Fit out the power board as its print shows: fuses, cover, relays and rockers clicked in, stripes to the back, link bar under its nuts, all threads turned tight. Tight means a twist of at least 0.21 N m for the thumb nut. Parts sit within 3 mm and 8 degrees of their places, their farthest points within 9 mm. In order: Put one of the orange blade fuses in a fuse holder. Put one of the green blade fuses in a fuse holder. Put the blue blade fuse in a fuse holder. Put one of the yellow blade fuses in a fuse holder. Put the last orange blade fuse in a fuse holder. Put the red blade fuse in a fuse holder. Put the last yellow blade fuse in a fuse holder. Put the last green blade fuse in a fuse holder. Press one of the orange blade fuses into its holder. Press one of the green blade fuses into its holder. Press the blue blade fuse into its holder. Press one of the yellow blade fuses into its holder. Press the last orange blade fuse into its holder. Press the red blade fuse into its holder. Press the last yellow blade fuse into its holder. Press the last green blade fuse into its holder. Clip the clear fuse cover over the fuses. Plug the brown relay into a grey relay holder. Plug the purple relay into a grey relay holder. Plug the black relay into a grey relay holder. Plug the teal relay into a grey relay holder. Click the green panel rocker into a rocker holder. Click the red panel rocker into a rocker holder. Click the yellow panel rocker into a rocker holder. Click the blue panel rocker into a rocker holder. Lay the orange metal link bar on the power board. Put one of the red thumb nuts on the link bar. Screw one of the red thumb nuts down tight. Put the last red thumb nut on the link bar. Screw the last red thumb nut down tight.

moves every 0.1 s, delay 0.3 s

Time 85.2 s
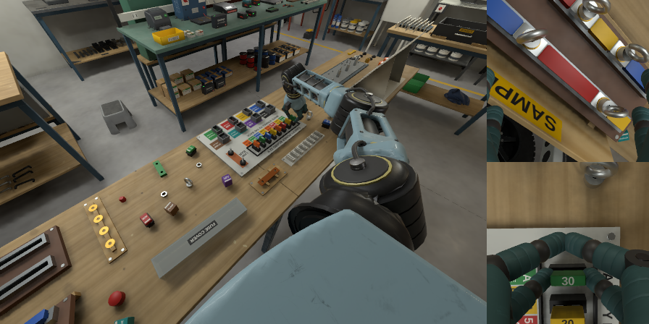C551 R561630424528593525569500427000t519494626i519503625m481519631r481481631e567567337 L380592211500600500504500600112t519566631i519434631m481434631r481566631e408558143 E455551

Rt500486505r500501500
Rt500492503i500513504
R501499499i500505502m500496499
Rt500501500i500501501m500495499r500503499
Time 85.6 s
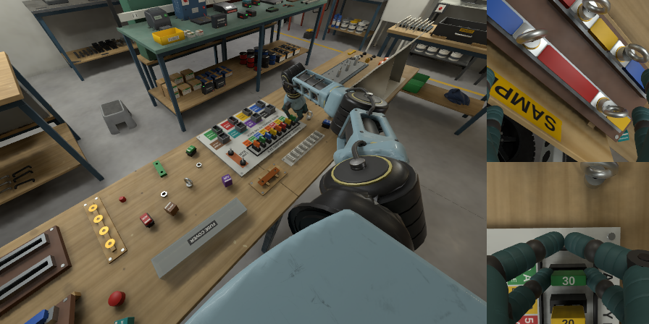C551 R560629423528593525569499427005t519487628i519508627m481521632r481480631e567567337 L380592211500600500504500600112t519566631i519434631m481434631r481566631e408558143 E455551

R501499499t500488500i500512500m500508499r500489499
R500498499t500477500i500523500m500523498r500474498
R500493499t500478500i500522500m500527498r500473498
R500483499m500516499r500484499
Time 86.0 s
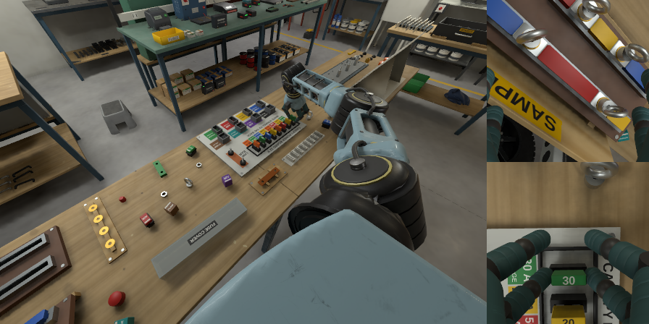C551 R560629423528593526569500427026t519479631i519521631m481522632r481480632e567567337 L380592211500600500504500600112t519566631i519434631m481434631r481566631e408558143 E455551

R499471497500499500500m500506500r500495500
R495460492499497501500t500499500
R487460481498494502500t500501500i500501500m500499501r500501501
R476471467496489504500
